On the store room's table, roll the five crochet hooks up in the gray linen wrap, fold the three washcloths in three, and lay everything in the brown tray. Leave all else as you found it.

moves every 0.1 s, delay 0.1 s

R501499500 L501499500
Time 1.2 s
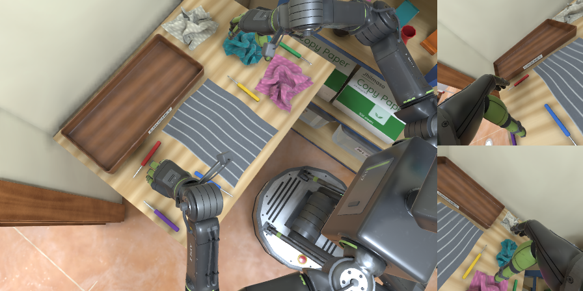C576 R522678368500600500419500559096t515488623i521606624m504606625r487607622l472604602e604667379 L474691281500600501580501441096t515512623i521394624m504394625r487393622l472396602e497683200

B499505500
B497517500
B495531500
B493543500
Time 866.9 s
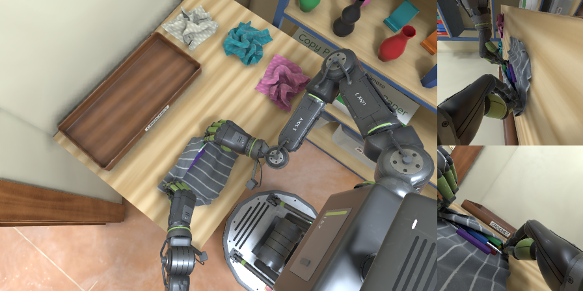C576 R494721315439574527435433536000t514542625i521550626m504551626r488550622l472552609e584678351 L467722275443564552442513420000t516458623i522444625m504446625r487450622l472448610e475695156

Rt501495499i500509500m500505499l500505500
Rt500498500i500504499m500502500l500503500
Ri500501499
Rt500498500i500501500m500502500r500503500l500503500
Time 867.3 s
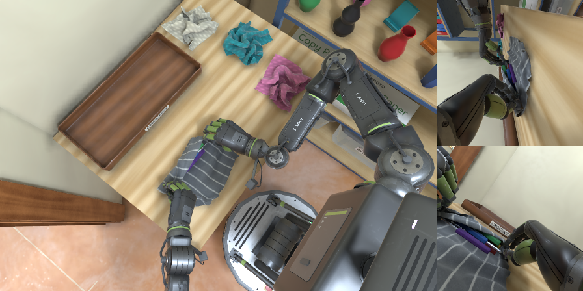C576 R494721315439574527435433536004t515537624i521557625m504557625r488556622l472558609e584678351 L467722275443564552442513420000t516458623i522444625m504446625r487450622l472448610e475695156

hold
Rt500496500i500504500m500504500r500505500l500505500
R501498500l500503500
hold
hold
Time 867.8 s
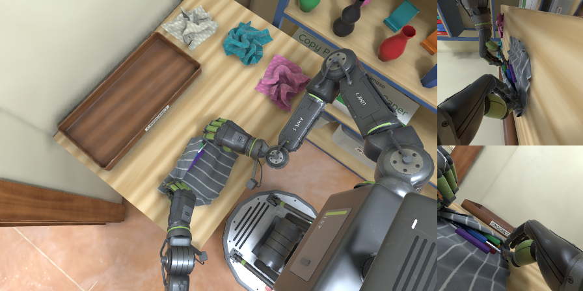C576 R494721315439574527435433536011t515534624i521560625m504560625r488560622l472563609e584678351 L467722275443564552442513420000t516458623i522444625m504446625r487450622l472448610e475695156

R501499500t500497500i500502500m500502500r500502500l500503500
hold
Rl500502500
hold
R501499500t500498500i500502500m500502500r500502500l500501500
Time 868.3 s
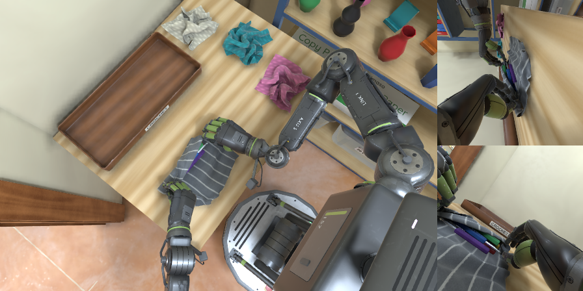C576 R494721315439574527435433536018t514530624i521563625m504563625r488564622l473566609e585678351 L467722275443564552442513420000t516458623i522444625m504446625r487450622l472448610e475695156

hold
R501498500t501498500i500503500m500503500r500503500l500502500
R502495502499500499500
R503490504497500497500t500497500i500503500m500503500r500503500l500503500
R504486505496501496500t500498500
R504483506494501495500t500497500i500503500m500502500r500502500l500503500
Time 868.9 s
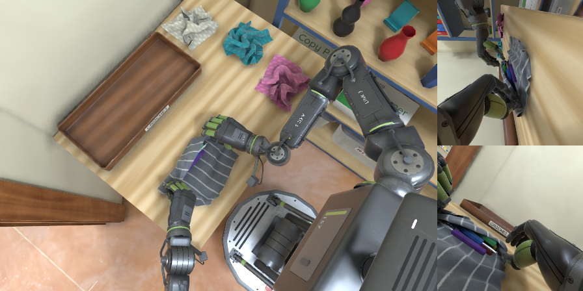C576 R495719317441577525433436538023t515528624i521566625m504566625r488567622l473568609e586676352 L467722275443564552442513420000t516458623i522444625m504446625r487450622l472448610e475695156

R502482505493501492500
R499482504492501489500t500497500i500502500m500502500r500502500l500502500e499475506
R495483502491501487500t500498500e493473505
R492484503490501487500t500498500i500501500m500502500r500502500l500502500e492475503
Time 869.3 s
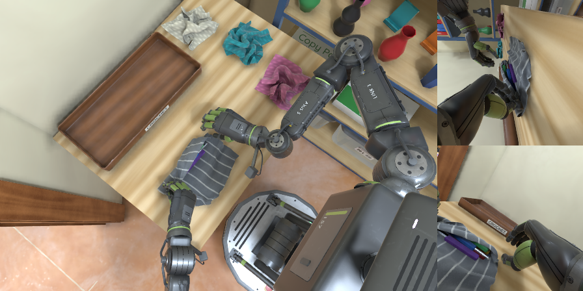C576 R495712319454588515425453547029t515525624i521569625m504569625r488569622l473571609e587665355 L467722275443564552442513420000t516458623i522444625m504446625r487450622l472448610e475695156

R490487502490501487500e489479501
R488489502491502488500i500501500e485479500
R487491501492502489500
R487493501493501490500
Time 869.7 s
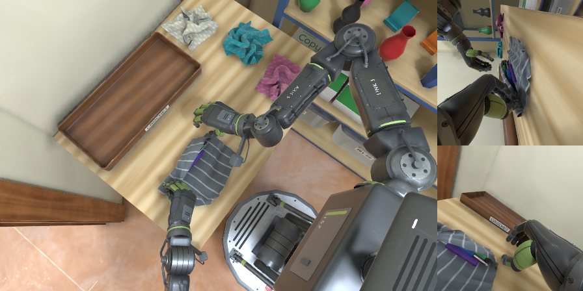C576 R490707319471596504420473554031t515524624i521570625m504570625r488570622l473572609e581656355 L467722275443564552442513420000t516458623i522444625m504446625r487450622l472448610e475695156

R489496500494501491500
R491497499495501493500
hold
R499499499
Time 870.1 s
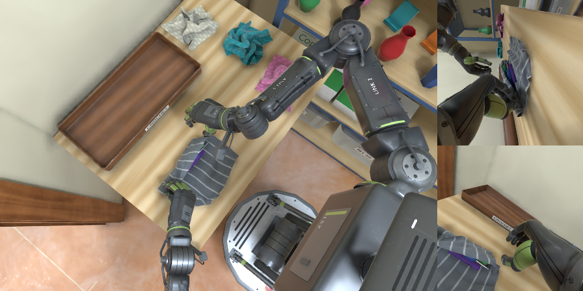C576 R486706319481598497418486556031t515524624i521570625m504570625r488570622l473573609e577654354 L467722275443564552442513420000t516458623i522444625m504446625r487450622l472448610e475695156

hold
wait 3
R502499500
hold
hold
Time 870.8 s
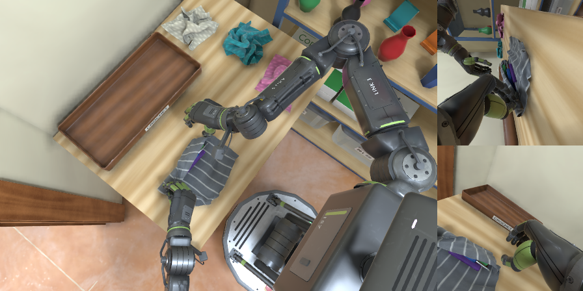C576 R487707319481598497418485556031t515524624i521570625m504570625r488570622l473573609e577654354 L467722275443564552442513420000t516458623i522444625m504446625r487450622l472448610e475695156

R501499500
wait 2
R500500499499500498500t500498500i500501500m500502500r500502500l500502500
R498500497498501496500t500497500i500503500m500503500r500503500l500503500
R497500496498501495500t500497500m500503500
